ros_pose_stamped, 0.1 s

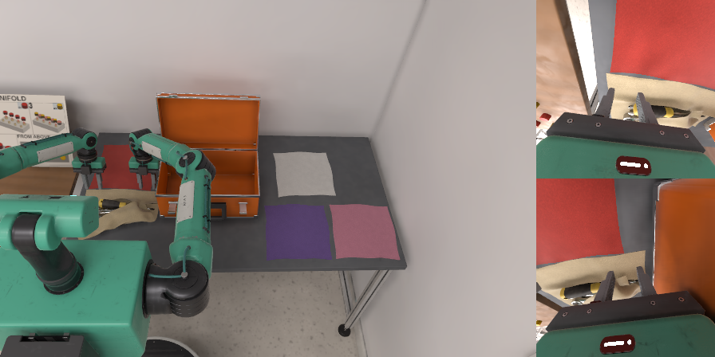R 670 -5 53, -31 0 -95, 0 -100 0, 40. L 669 207 46, -32 0 -95, 0 -100 0, 41. Base. Camera -331 -364 1329, 64 -8 -77, -3 -100 8
right_pose: {position: {x: 0.6703, y: -0.0045, z: 0.0531}, orientation: {x: -0.988, y: 0.002, z: 0.155, w: 0.001}}
right_gripper: {position: 0.0403}
left_pose: {position: {x: 0.6689, y: 0.2066, z: 0.0461}, orientation: {x: 0.987, y: -0.002, z: -0.160, w: 0.001}}
left_gripper: {position: 0.0405}
base: {forward: 0.0000, left: 0.0000, turn_left: 0.000}

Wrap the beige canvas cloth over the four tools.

right_pose: {position: {x: 0.6667, y: -0.0027, z: 0.0640}, orientation: {x: -0.988, y: 0.002, z: 0.154, w: 0.001}}
left_pose: {position: {x: 0.6687, y: 0.2066, z: 0.0463}, orientation: {x: 0.987, y: -0.002, z: -0.160, w: 0.001}}
